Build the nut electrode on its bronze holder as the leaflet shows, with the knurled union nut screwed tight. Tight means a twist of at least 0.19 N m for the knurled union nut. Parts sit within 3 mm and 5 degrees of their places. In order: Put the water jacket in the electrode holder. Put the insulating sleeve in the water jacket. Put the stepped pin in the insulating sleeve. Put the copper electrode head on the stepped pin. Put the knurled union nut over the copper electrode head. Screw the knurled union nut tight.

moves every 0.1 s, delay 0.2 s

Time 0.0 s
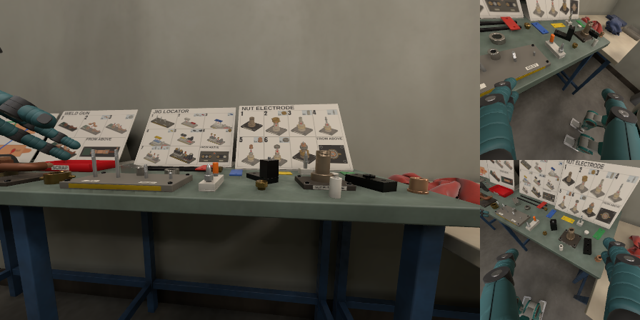C506 R562456291464559572589498546126t500425646i512574647m488574647e640470251 L437499307572556540561475425126t500575645i512426647m488426647e368502224 E485506

hold
R502502501497501499500e498500510 L500496500
R501492499499500500500e493496524 L500488500501500500500e501489499
R500475496503499501500e495484514 L500479500e502480498
R501461490506499502500e500472498 L500472499501500501500e502473498
R504454482508500502500e502468491 L500470498501500501500e503472498
R505456479509500502500e502471490 L500474499501500500500e504474497
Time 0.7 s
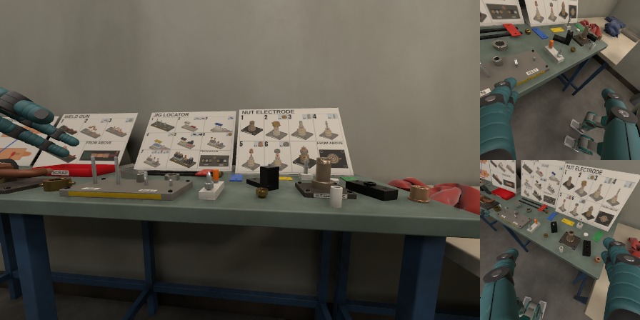C506 R565453294462558572588498548126t500425646i512574647m488574647e641473261 L439497309572556542562476426126t500575645i512426647m488426647e372502224 E485507

R506461480509500502500e503474488 L500478500e505476495
R498486506498500499500e506478481 L500481500e506477495
R492510529488500497500e506481479 L500483500e507477495
R494513526489500497500e504485485 L500492501498500500500e509482494
R497506512495500499500e501492495 L499501502497500500500e508489495
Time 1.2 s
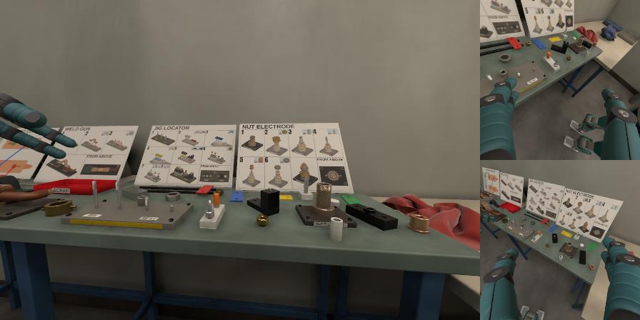C507 R562452284462555574588497547126t500425646i512574647m488574647e640470244 L436497300572556542562477425126t500575645i512426647m488426647e372500214 E485506

R498504505498500500500e499499502 L500506501e504497497
L500506501
hold
hold
hold
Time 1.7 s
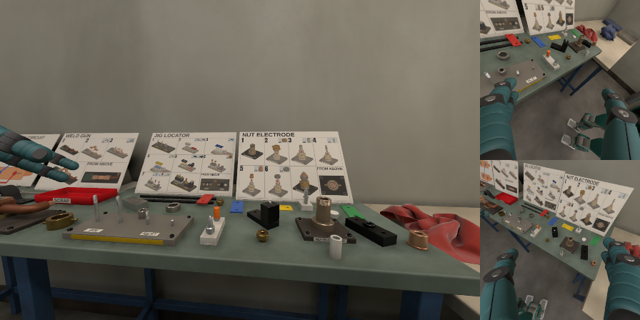C507 R563459293463560571588498547126t500425646i512574647m488574647e641473248 L438503308572557540561475425126t500575645i512426647m488426647e375502220 E485506

B501500496
B503499488
L500499500 B506498477
B510497465
B513496455
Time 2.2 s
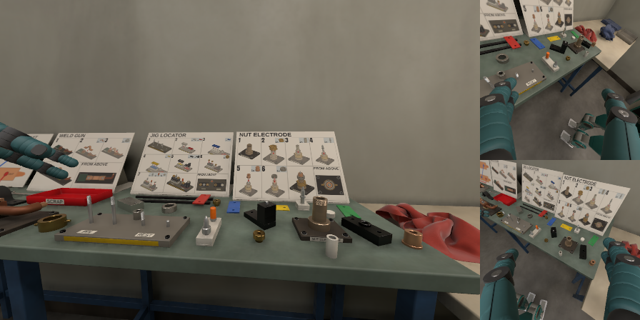C507 R563459293464559572589498546126t500425646i512574647m488574647e641473249 L439502309572557540561475425126t500575645i512426647m488426647e375502220 E485506

B515496446
B517495439
B518494432
R501500500 B519493428
B521493424
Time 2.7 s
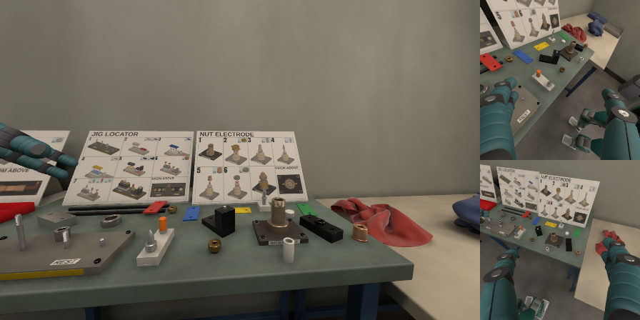C506 R563466290464559572589498546126t500425646i512574647m488574647e640480247 L438510306573557539560475424126t500575645i512426647m488426647e374510215 E485506

B521493423
B521493422
B520493425
B520494427
B518494433
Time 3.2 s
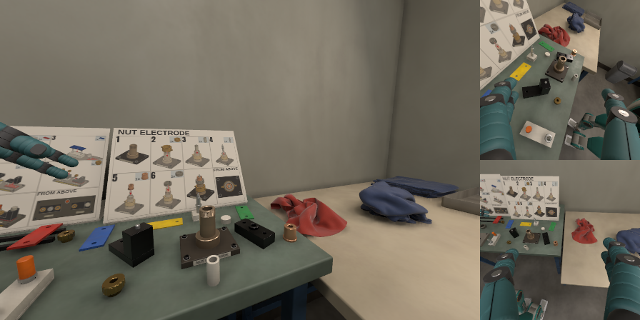C507 R567464294463559572588498547126t500425646i512574647m488574647e644478252 L442508309572557540561475425126t500575645i512426647m488426647e379507217 E485506

B517495439
B514495447
B512496455
B509497465
B507498476
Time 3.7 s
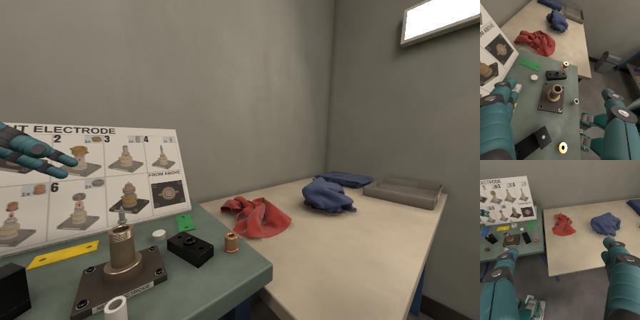C507 R562464290465559573590498545126t500425646i512574647m488574647e638478245 L437508308573557538559475423126t500575645i512426647m488426647e372507220 E485506

B504499488
hold
hold
hold
hold
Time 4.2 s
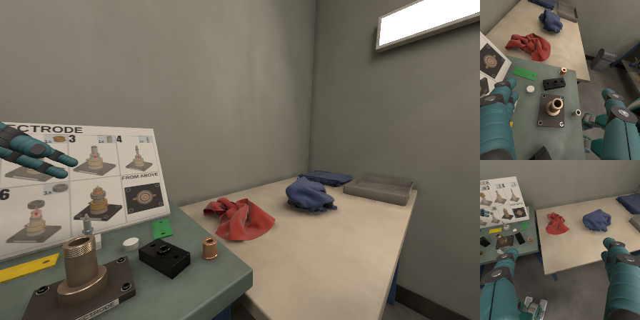C505 R563463291463559571588498548126t500425646i512574647m488574647e641477247 L437507305572557541562475425126t500575645i512426647m488426647e375506217 E485506

hold
E502501
E517508
E546522
E580539
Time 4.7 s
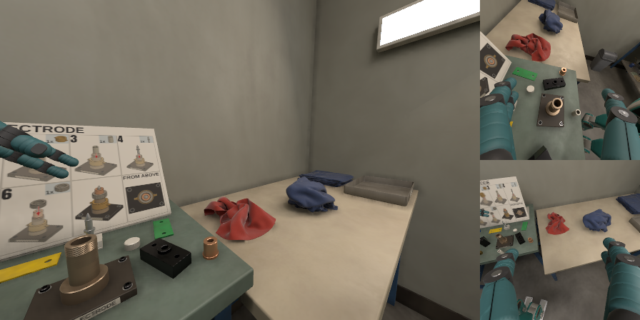C505 R563463291463559571588498547126t500425646i512574647m488574647e641477247 L438507305572557540562475425126t500575645i512426647m488426647e375506217 E486507

E610553
E628562
E632563
E619557
E592544
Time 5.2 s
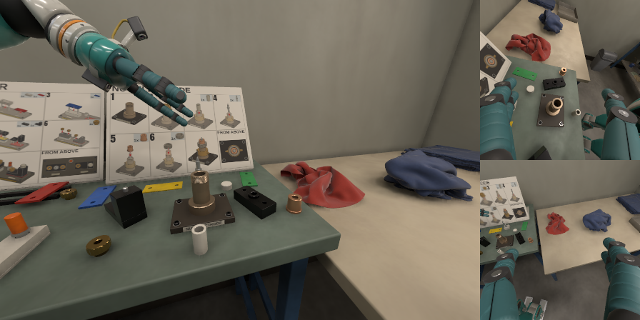C518 R578457255496559581600498506126t500425646i512574647m488574647e630472182 L470501320582557507525475406126t500575645i512426647m488426647e377500267 E518522

E556527
hold
hold
hold
hold
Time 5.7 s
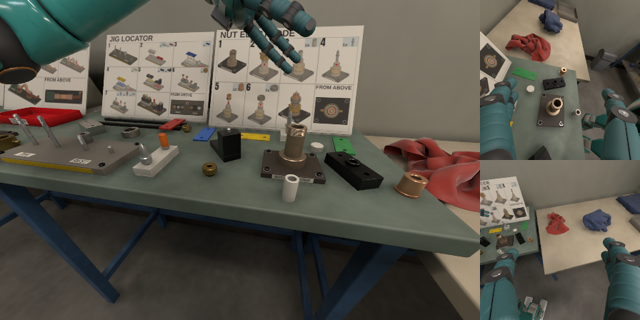C531 R590455213533559574592498461126t500425646i512574647m488574647e605469124 L523499320576557469480475405126t500575645i512426647m488426647e415498314 E537531

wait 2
L496500502501500503500t500496500i500504500m500504500
L492499505503499507500t500488500i500512500m500512500
L487498509505498511500t500488500i500512500m500512500
L483498511506498513500t500490500i500511500m500511500
L480498512507498515500t500493500i500511500m500511500
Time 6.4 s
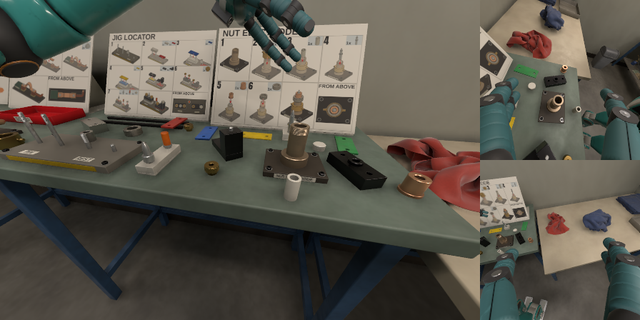C532 R590455212533559573592498460126t500425646i512574647m488574647e604469123 L522498321573561470481476405123t500571646i512431647m488431647e416495315 E537531

L478497512507498516500t500494500i500511500m500511500
L476497512507498516500t500494500i500511500m500511500
L475498513507498516500t500494500i500511500m500511500
L473499512507498516500t500493500i500510500m500510500
L472499511507498516500t500492500i500504500m500504500
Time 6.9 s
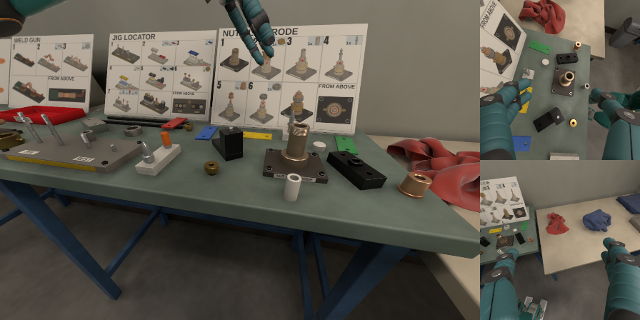C532 R590455212533559573592498460126t500425646i512574647m488574647e604469123 L509498328552584483491486401089t500556646i512450647m488450647e414480318 E537531

L468500510508498516500t500491500i500504500m500504500
L464500510508497515500t500491500
L458501509506495512500t500500499i500504500m500504500
L452502507503492508500t500492499i500511499m500511499
L448503505502491504500t500498500i500501500m500501500
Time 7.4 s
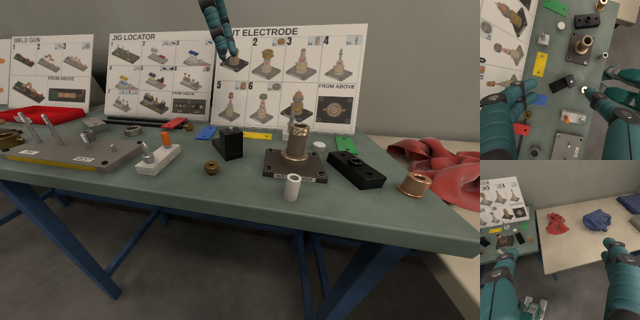C532 R590455212533559573592498460126t500425646i512574647m488574647e603469123 L491498335527596498498498400070t500545646i512458647m488458647e407470316 E537531

L448504503501491501500t500490499i500505499m500505499
L457503501501493500500t500501500i500495500m500495500
L467502500500496500500t500501500e474446461
L472502499500497500500e488431458
L467502499500496500500e498428454
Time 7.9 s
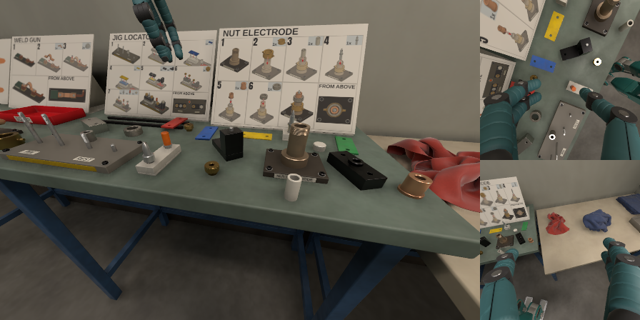C532 R589455212533559573592498460126t500425646i512574647m488574647e604469123 L466500337522598504513501401058t500539645i512463646m488463646e388457302 E537531

L456502500501494500500t500501500e501440452
L447503501501493499500e498461456
L445504500501493499500
L446504500501493499500
L446505499500493500500
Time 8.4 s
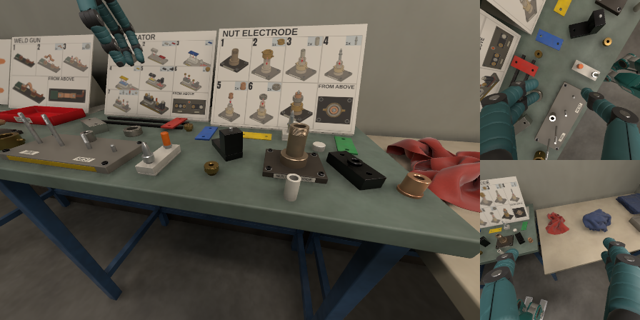C532 R590455212533559573592498460126t500425646i512574647m488574647e603469124 L442502337522597507523502403066t500542645i512459646m488459646e385423274 E537531

L446505499500493500500
L446505499500493499500
L445505499500493499500
L446504499500493500500
L446504499500493500500e489509489
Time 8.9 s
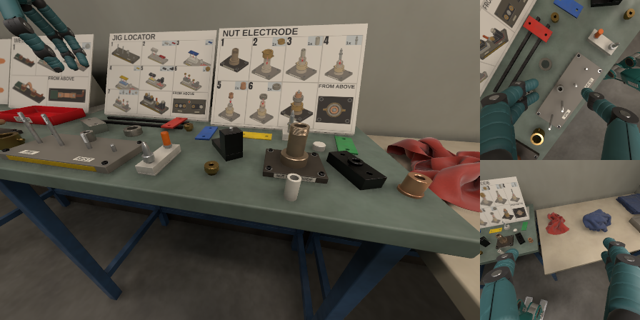C532 R590455212533559573592498460126t500425646i512574647m488574647e604469123 L415504337523597510535502406066t500542645i512459646m488459646e382420263 E537531

L446505499500493500500
L447506499501494499500
L447505499501494499500
L447505500500493500500
L447506500500492499500
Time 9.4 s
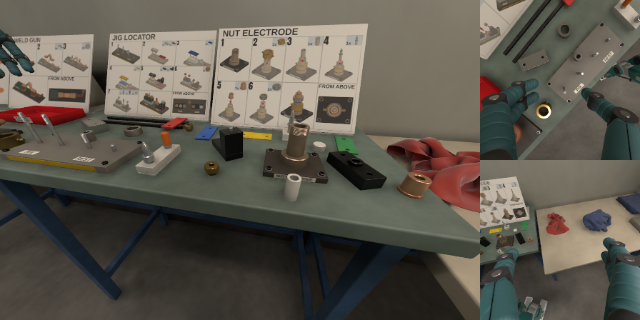C532 R590455212533559573592498460126t500425646i512574647m488574647e604469123 L386506336523596514547502412066t500542645i512459646m488459646e377424258 E537531

L450511499500492499500
L455521499501492499500
L464533499501492499500e490523509
L479543500500492499500e489526508
L491543501500494499500e492522507
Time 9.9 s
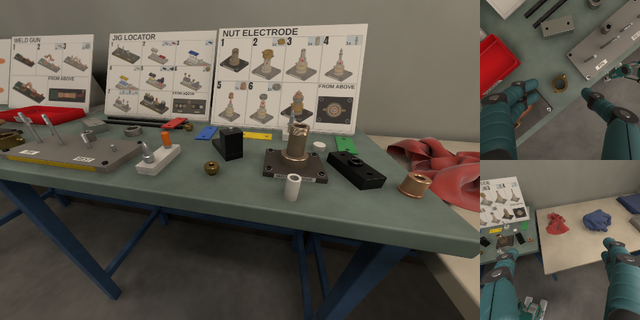C532 R590455212533559573592498460126t500425646i512574647m488574647e604469123 L358512336524595518559501419066t500542645i512459646m488459646e373432261 E537531

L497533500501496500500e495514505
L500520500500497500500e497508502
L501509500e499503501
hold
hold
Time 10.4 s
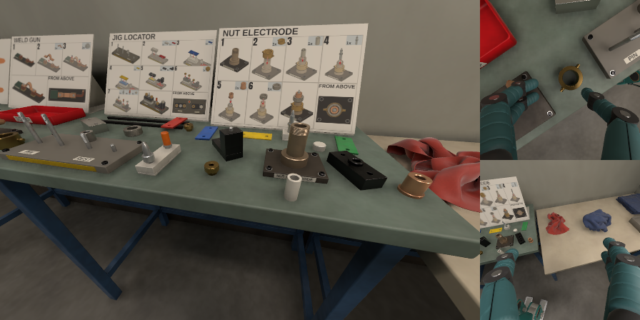C532 R590455212533559573592498460126t500425646i512574647m488574647e604469123 L353531336524595521567500425066t500542645i512459646m488459646e370442265 E537531

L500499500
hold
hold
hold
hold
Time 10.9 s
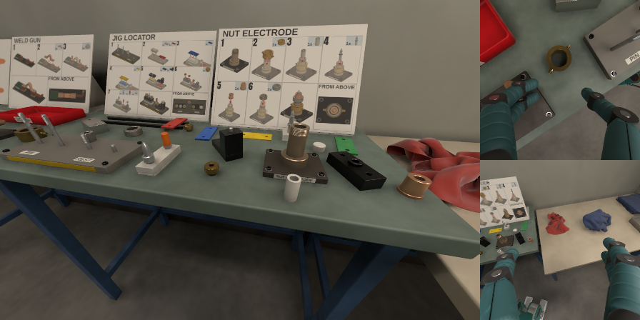C532 R590455212533559573592498460126t500425646i512574647m488574647e603469123 L352532336524595521567500426066t500542645i512459646m488459646e369442265 E537531

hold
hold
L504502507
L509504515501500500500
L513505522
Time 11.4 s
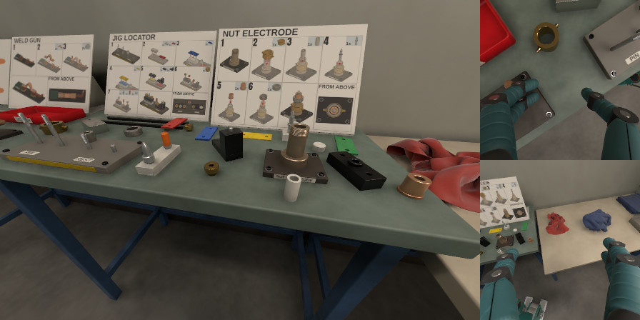C532 R590455212533559573592498460126t500425646i512574647m488574647e603469123 L352532336524595521567500426066t500542645i512459646m488459646e369442265 E537531

L514505524
L514506524
L514506524
L514506525
L514506524501500500500t500497500i500503500m500503500
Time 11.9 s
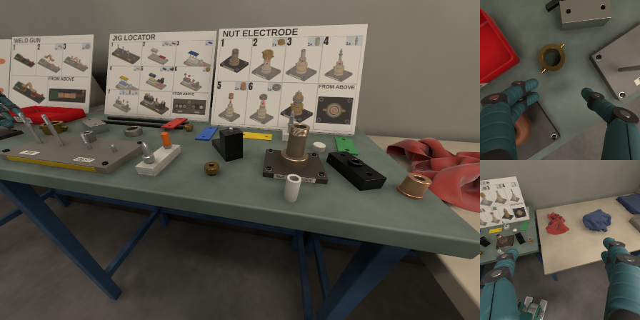C532 R590455212533559573592498460126t500425646i512574647m488574647e603469123 L359534347524595521567500426066t500542645i512459646m488459646e372444274 E537531

L511509517t500495500i500504500m500504500
L508513511t500497500i500503500m500503500
L505514507t500494500i500505500m500505500
L504513504t500501500i500501500m500501500
L502508502t500501500
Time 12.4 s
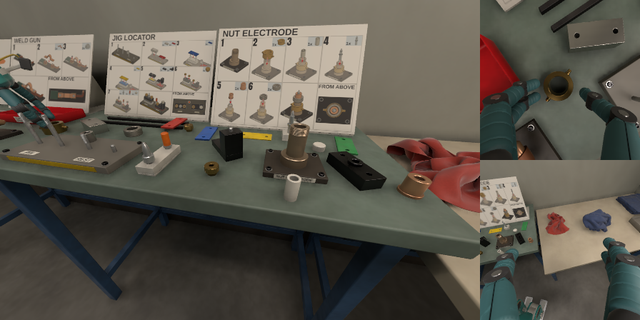C532 R590455212533559573592498460126t500425646i512574647m488574647e603469123 L365539357524595522567500426060t500539645i512462646m488462646e376448284 E537531

L500503500t500502500
Li500499500m500499500
Lt500496500i500504500m500504500
Lt500495500i500505500m500505500
Lt500495500
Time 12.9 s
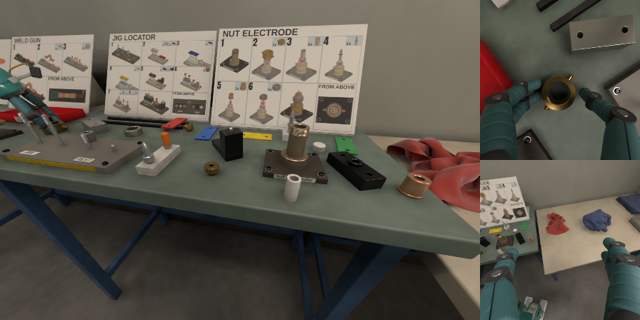C532 R590455212533559573592498460126t500425646i512574647m488574647e603469123 L366543359524595522567501426058t500538645i512463646m488463646e378449287 E537531

Lt500495500i500505500m500505500
Lt500495500i500505500m500505500
Lt500495500i500505500m500505500
Lt500499500i500505500m500499500
Lt500492498i500505499m500506499
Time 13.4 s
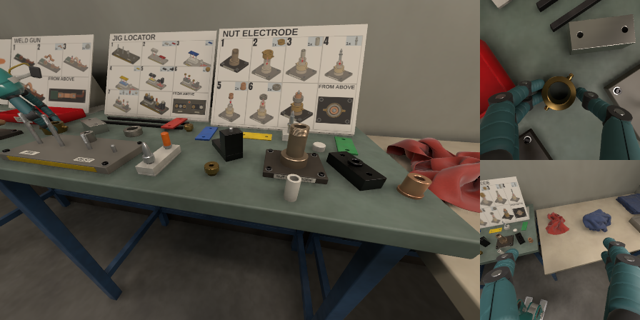C532 R590455212533559573592498460126t500425646i512574647m488574647e603469123 L366543359524595522567501426045t500532646i512470647m488469647e378449287 E537531

Lt500484495i500511497m500512497
Lt500477492i500516495m500518495
Lt500478493
Lt500478493i500517495m500518495
Lm500517496
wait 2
L500489500
L501476500
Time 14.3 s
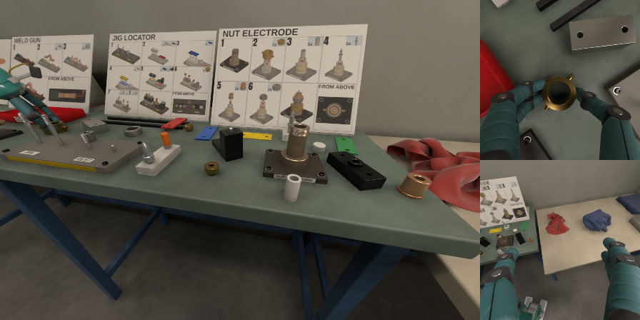C532 R590455212533559573592498460126t500425646i512574647m488574647e603469123 L366543359524595522567501426041t500529645i512471646m488471646e378449287 E537531

L503462499501501500500
L506452497500502500500
L513450495500502500500
L524456493500502500500
L537471490500503500500e495491478
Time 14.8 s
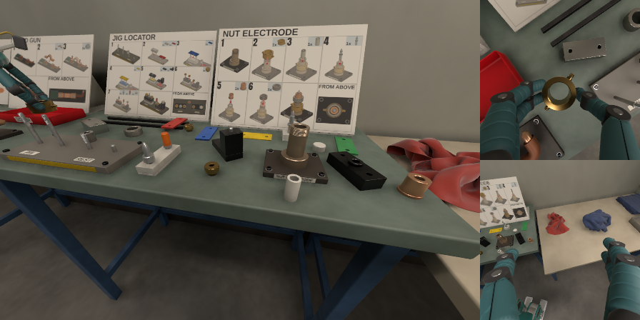C532 R590455212533559573592498460126t500425646i512574647m488574647e603469123 L369525358524595522565501424041t500529645i512471646m488471646e374445279 E537531

L547486487500504500500e496494482
L552496486499503500500e498493487
L552499485499503500500
L552501485500503499500
L553502485500503499500
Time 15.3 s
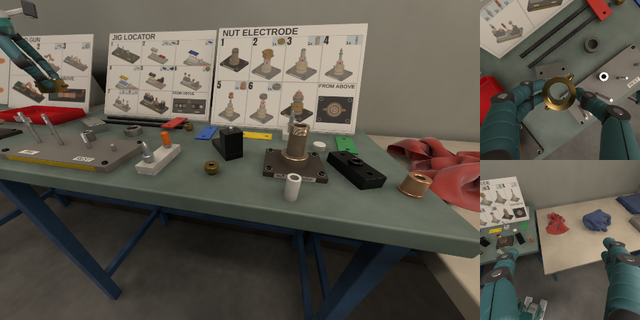C532 R589455212534559573592498460126t500425646i512574647m488574647e603469123 L394514351524595520561502421041t500529645i512471646m488471646e372438267 E537531

L553500485500503500500
L553500485
L552501485499502499500
L552501485499503499500e504504514
L552501485500503500500e504506517
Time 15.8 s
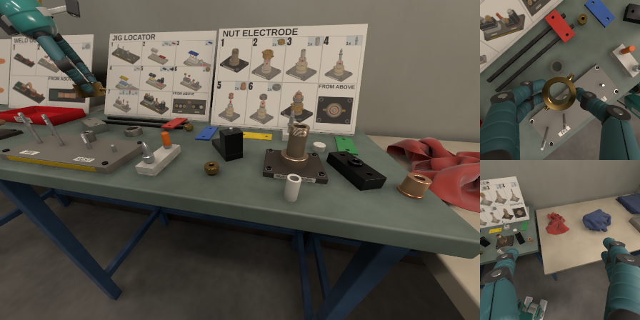C532 R590455212533559573591498460126t500425646i512574647m488574647e603469123 L423515342525595519557502418041t500529645i512471646m488471646e374435269 E537531

L553500485500503500500
L553500485500503499500
L553501485499503499500
L552501485
L552501485500502499500
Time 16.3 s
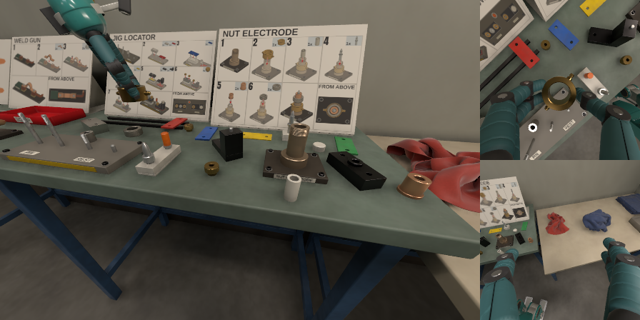C532 R590455212533559573592498460126t500425646i512574647m488574647e603469123 L449516334526595518553501415041t500529645i512471646m488471646e377438278 E537531

L552500485500503499500
L552500485500503500500
L553501485500503500500
L554501485500503500500e542520540
L553500485500502500500e546517536
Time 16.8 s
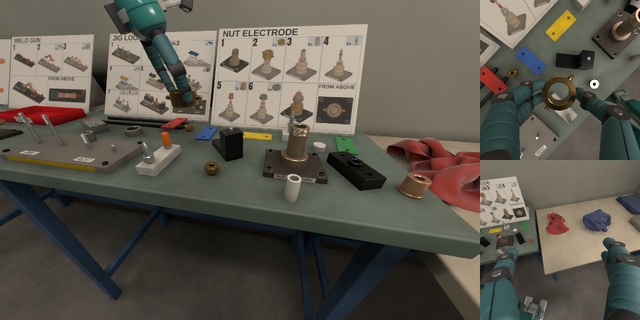C532 R590455212533559573591498460126t500425646i512574647m488574647e603469123 L478516326527595516548501413041t500529645i512471646m488471646e388448298 E537531

L552500485500502499500e549516531
L552500485500503499500e551513526
L552502484500503500500
L551500485500502500500
L548501486500502500500
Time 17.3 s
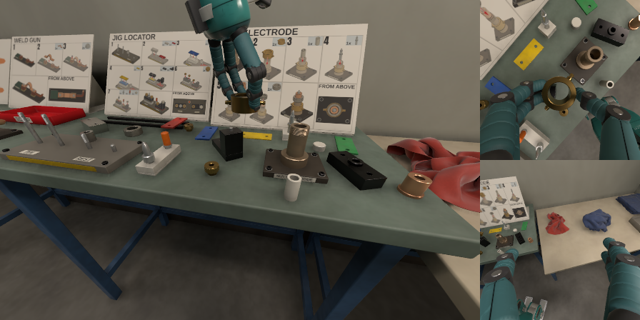C532 R590455212534559573591498460126t500425646i512574647m488574647e604469123 L510517317527595515544501410041t500529645i512471646m488471646e420458320 E537531

L537500489500502499500
L525500492500502499500
L512499496
hold
L500500500
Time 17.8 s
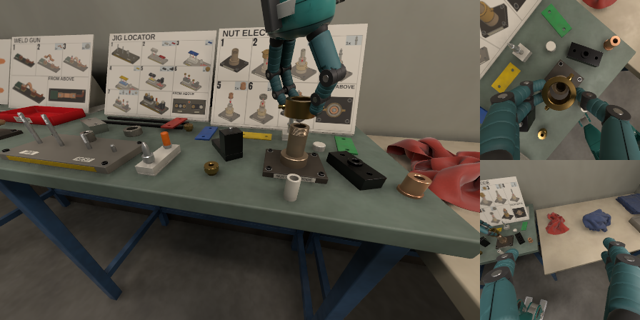C532 R589455212533559573591498460126t500425646i512574647m488574647e603469123 L527517312528595514541501409041t500529645i512471646m488471646e437462323 E537531

hold
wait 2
L500500500
L500503501
L500505501
L500505500500501501500
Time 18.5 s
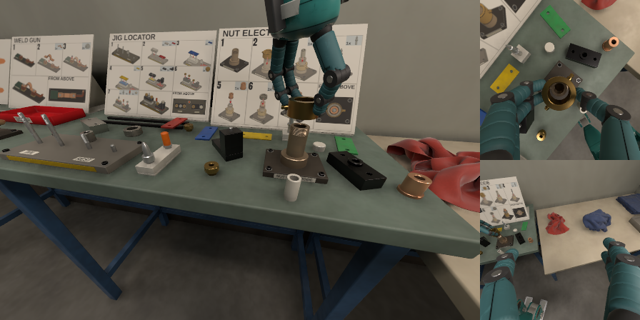C532 R590455212533559573592498460126t500425646i512574647m488574647e603469123 L527517312528595514541501409041t500529645i512471646m488471646e438462323 E537531

L500504500
L500505500
L500505500
L500505500
L500505500
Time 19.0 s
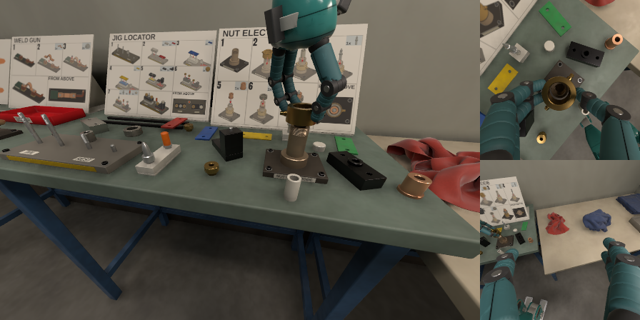C532 R590455212533559573592498460126t500425646i512574647m488574647e603469123 L527520312527595513540501408041t500529645i512471646m488471646e439464323 E537531

L500505500
L500505500
L500505500
L500505500
L500505500
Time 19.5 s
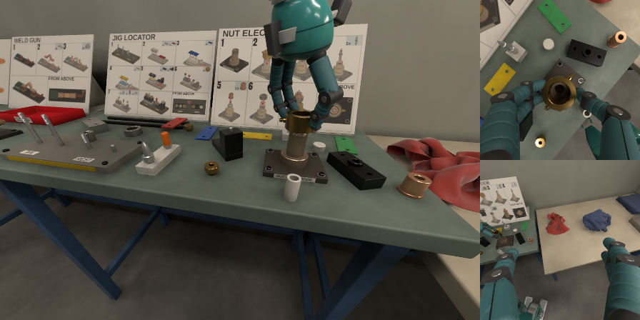C532 R590455212533559573592498460126t500425646i512574647m488574647e603469123 L527523312528595513540501408041t500529645i512471646m488471646e439466324 E537531

L499505500
L499504500
L500505500
L500505500
L500505500
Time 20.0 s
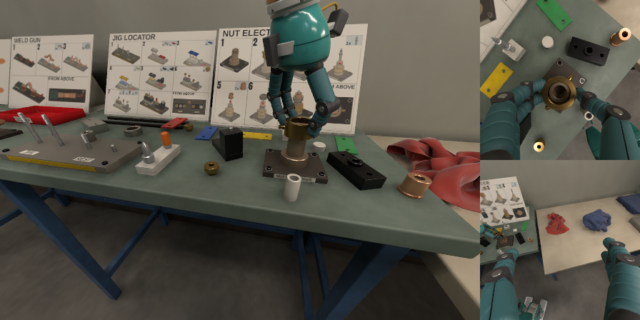C532 R590455212533559573592498460126t500425646i512574647m488574647e603469123 L527526312528595513540501408041t500529645i512472646m488471646e439467324 E537531

L500505500
L500505500
L500504501
L500504500
L499505500
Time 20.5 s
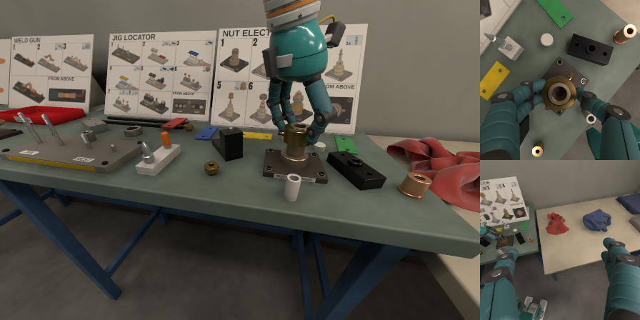C532 R590455212533559573592498460126t500425646i512574647m488574647e603469123 L527529312528595513540501408041t500529645i512472646m488471646e439468324 E537531

L499506500
L500505500
L500505500
L500505500
L500505500
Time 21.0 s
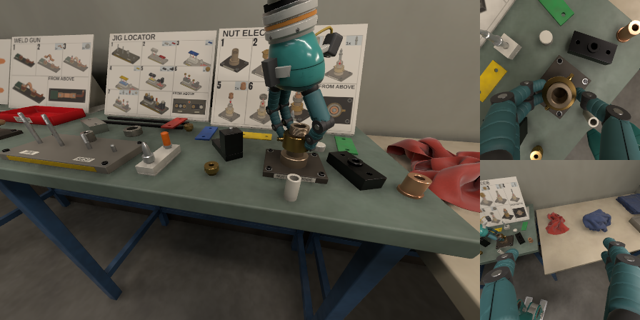C532 R590455212533559573592498460126t500425646i512574647m488574647e603469123 L527532312528595513540501408041t500529645i512472646m488471646e439470324 E537531

L500504500
L500504500
L500505500
L499504500
hold
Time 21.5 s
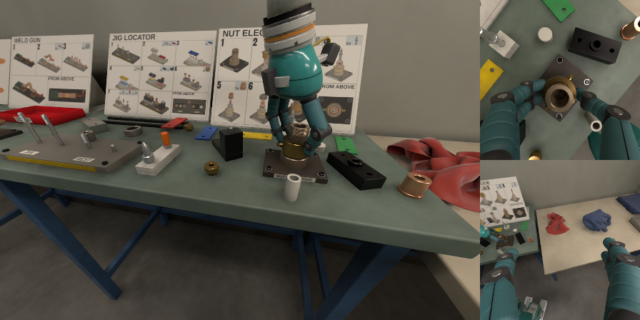C532 R590455212533559573592498460126t500425646i512574647m488574647e603469123 L527535312528595513540501408041t500529645i512472646m488471646e439472324 E537531

hold
Lt500484496i500513497m500513497
L500501500t500495499i500504499m500505499
L500500500t500501500i500499500m500499500
L500498500t500502500i500498500m500498500
L500491500t500503500i500497500m500497500
L500480500t500497500i500502500m500502500
L500467499t500488497i500509498m500509498e498479500
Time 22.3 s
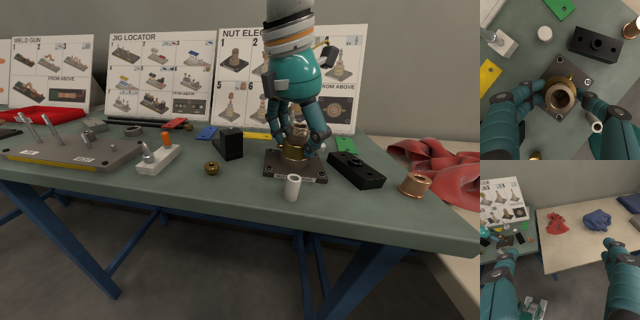C532 R590455212533559573592498460126t500425646i512574647m488574647e604469123 L527535312527595513540501408045t500532645i512470646m488469646e439472324 E537531

L498460495t500479495i500516497m500516497
L495466481498495501500t500479493i500517496m500517496
L493481474497492502500t500503502i500498501m500498501
L496494484498495502500t500511505i500493503m500494503
Lt500513505m500492503
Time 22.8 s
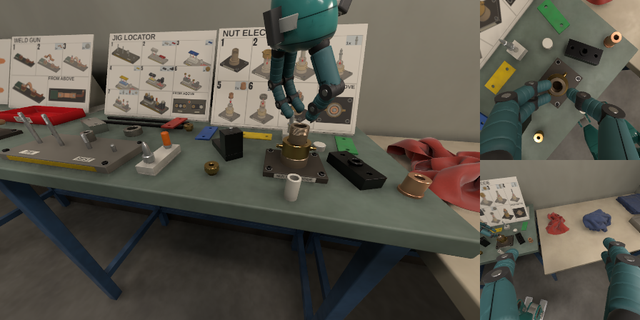C532 R590455212533559573592498460126t500425646i512574647m488574647e604469123 L526519308527595513543501410016t500515641i512482644m488481644e439462323 E537531

hold
L500500500
L499499494499499501500
L497499487498498504500
L495504480496497507500
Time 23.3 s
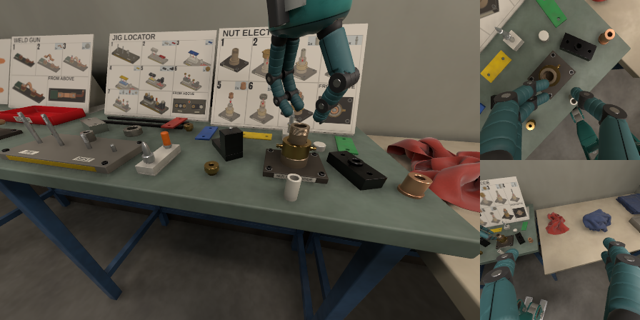C532 R590455212533559573592498460126t500425646i512574647m488574647e604469123 L525517304525596513547500412033t500526645i512475647m488476646e441461323 E537531

L494511475494496509500
L495520477493495511500
L497529484493494511500
L498529490494495509500
L499522494496497507500
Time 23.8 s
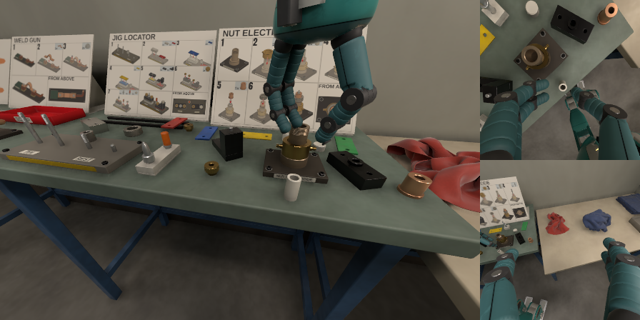C532 R590455212533559573592498460126t500425646i512574647m488574647e604469123 L522522294511599506552499415033t500526645i512475647m488476646e449463323 E537531

L500512498
hold
L500501500500500500500
hold
Lt500499500i500502500m500501500
